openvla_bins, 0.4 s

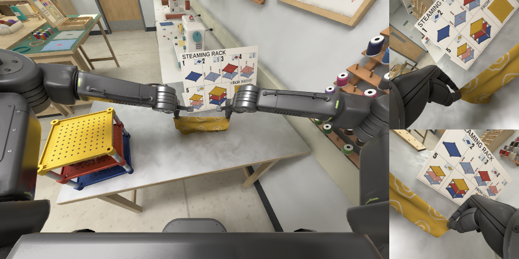R 145 -60 605, 0 61 79, 0 -79 61, 0, tips 13 33 105, 14 44 106, 5 38 53, -8 36 47, -18 35 43. L -77 -59 605, 1 61 79, 0 79 -61, 0, tips 14 -33 103, 14 -45 104, 6 -38 53, -9 -36 47, -18 -35 43. Base. Head 0 52. Camera 561, 0 -61 -79

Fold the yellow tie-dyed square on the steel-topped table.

128 150 128 133 128 128 1 128 128 128 128 128 128 128 128 128 128 128 128 128 128 128 129 150 129 132 128 128 0 128 128 128 128 128 128 128 128 128 128 128 128 128 128 128 128 128 128 128 128
